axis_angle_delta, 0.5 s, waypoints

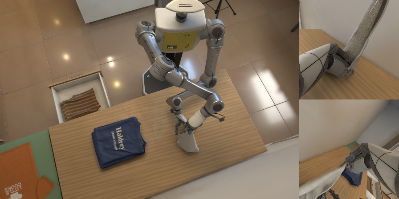R 720 -4 1181, 14 -22 -96, 53 -81 26, 0, tips 20 57 130, 29 60 136, 6 49 131, -11 52 132. L 695 -28 916, 74 -37 -56, -45 -89 0, 15, tips 16 -35 134, 25 -66 136, 6 -67 135, -11 -65 132. Base. Camera 959 -260 2459, -33 3 -94, 7 100 0

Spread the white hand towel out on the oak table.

right position: 0.0 0.0 -0.1; thumb: 0.1 1.9 -1.1; index: -0.8 -2.0 -0.9; middle: 0.0 -0.1 0.0; ring: 0.0 0.1 0.0
left position: 0.0 0.0 0.0; gripper: 0.0; thumb: 0.2 -1.0 0.0; index: 0.0 1.1 0.0; middle: 0.0 0.9 0.0; ring: 0.0 1.2 0.0
base: 0.0 0.0 0.0
